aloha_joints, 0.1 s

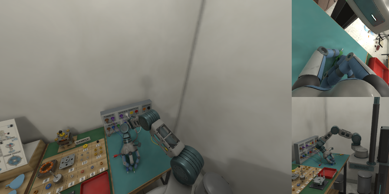R joints 56 -74 62 79 -63 72 -11, 357 74 18, -71 5 -70, 8 100 0, 7, tips 0 -17 157, -23 0 94, 0 9 157, 17 0 122. Torso joints 588. Base. Camera 22 126 762, 79 -35 -51, -41 -91 0
[0.973, -1.289, 1.076, 1.385, -1.105, 1.263, -0.201, 0.04, 0.000, -0.017, 0.157, -0.023, 0.000, 0.094, 0.000, 0.009, 0.157, 0.017, 0.000, 0.122, 0.588, 0.000, 0.000, 0.000]

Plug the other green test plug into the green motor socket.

[0.971, -1.285, 1.070, 1.390, -1.109, 1.264, -0.197, 0.00, 0.000, -0.008, 0.153, -0.024, 0.000, 0.099, 0.000, -0.004, 0.150, 0.024, 0.000, 0.108, 0.588, 0.000, 0.000, 0.000]
